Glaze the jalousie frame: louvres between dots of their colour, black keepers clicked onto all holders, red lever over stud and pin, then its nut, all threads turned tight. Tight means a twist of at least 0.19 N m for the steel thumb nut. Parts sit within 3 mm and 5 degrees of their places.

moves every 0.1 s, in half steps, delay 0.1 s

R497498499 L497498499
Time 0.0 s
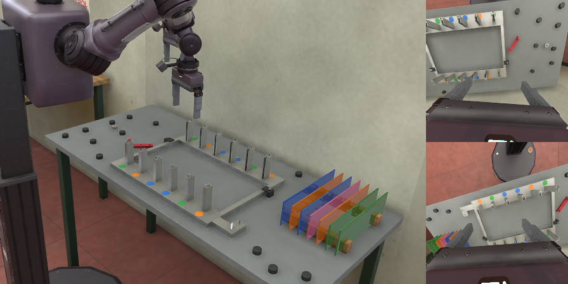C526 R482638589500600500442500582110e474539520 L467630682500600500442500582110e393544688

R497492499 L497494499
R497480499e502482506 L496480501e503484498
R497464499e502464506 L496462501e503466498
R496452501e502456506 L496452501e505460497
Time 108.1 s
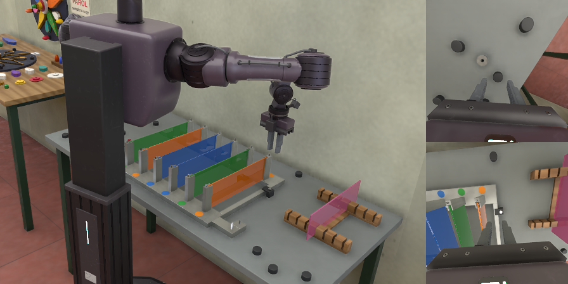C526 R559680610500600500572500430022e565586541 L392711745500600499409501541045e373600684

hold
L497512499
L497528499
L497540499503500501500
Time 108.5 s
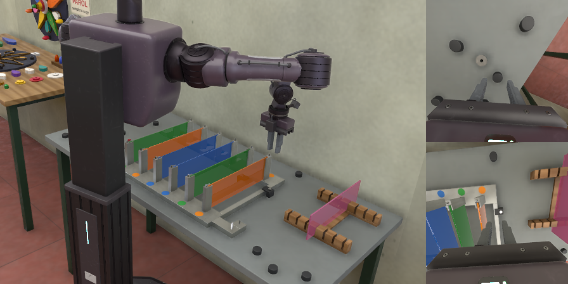C526 R559680610500600500572500430022e565585541 L392713745500600499409500541045e373601684

L498542501503500501460
L499534498500500500460
L501520497500500500460
hold
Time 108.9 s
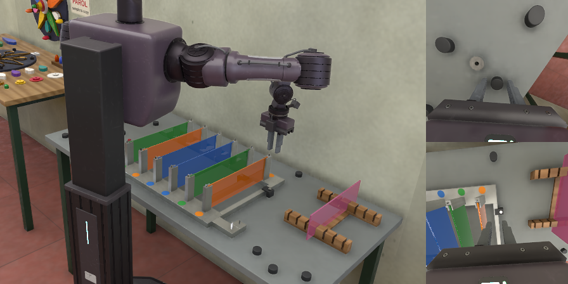C526 R559680610500600500572500430022e565585541 L392721745500600500409500541043e378607684

L498500497500500500464
L498498497
hold
hold
hold
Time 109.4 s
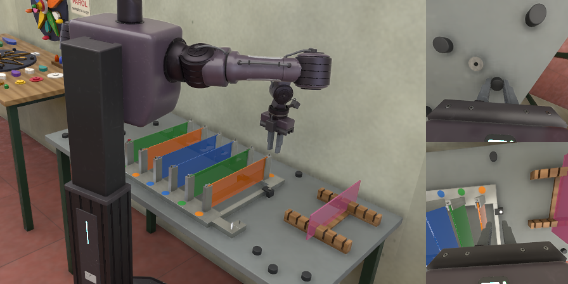C526 R559680610500600500572500430022e565586541 L392722745500600500409500541026e379608684

hold
L509482492
L520464487502502499500
L538450477500504500500
L556446465500506500500
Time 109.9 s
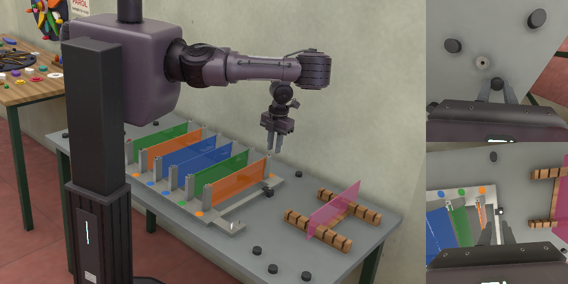C526 R559680610500600500572500430022e565585541 L395717744500600500409500542026e375605684

L575452458500508500500
L583460452500508500500
L590466451500508500500
L591470449500508500500e527484508
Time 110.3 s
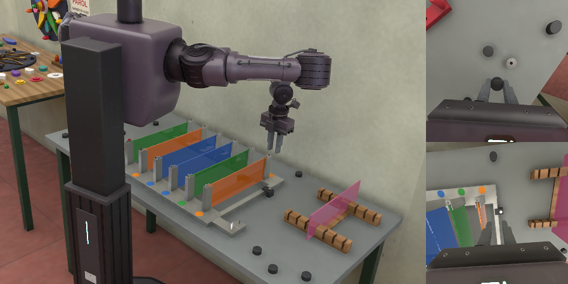C526 R559680610500600500572500430022e565585541 L412707734500600501412499547026e372598684

L591470449498510501500e538486511
Re501496509 L590468448498510501500e544488512
L588468449499508498500
L590468451499508498500
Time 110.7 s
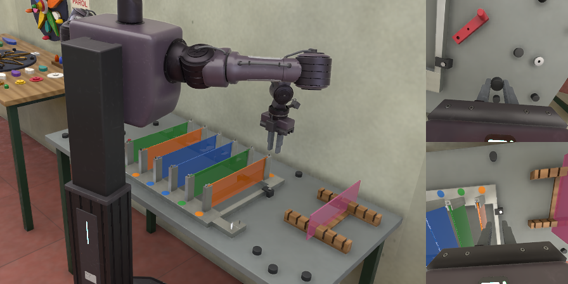C526 R559680610500600500572500430022e565586541 L432700723499600500415499553026e378595686

L588472449500508500500
L591468449500508500500e563492509
L590468451500508500500e567486504
L590470451500508500500
